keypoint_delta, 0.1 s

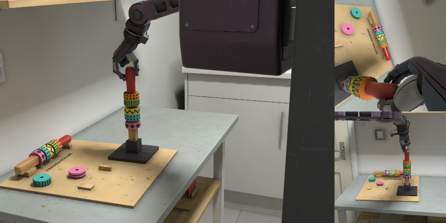R -123 261 1274, 25 92 30, -97 25 4, 26, tips 12 19 104, 20 59 105, 5 57 104, -8 34 49, -18 34 44. Base. Camera 541, -1 29 96, 100 2 0

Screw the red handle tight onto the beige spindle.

R492496532496511425533503452t502517496i499492498m500494498r500501499l500501499 B500500500
